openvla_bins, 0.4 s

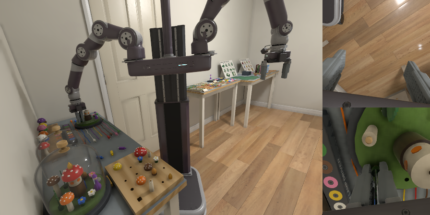R -565 90 1015, 8 95 31, 72 -27 64, 13. L 590 -162 760, 8 94 32, 99 -5 -10, 94. Base. Camera 1199, -8 -94 -32

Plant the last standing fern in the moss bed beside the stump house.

129 134 130 128 128 128 76 128 128 128 128 128 128 255 128 128 128
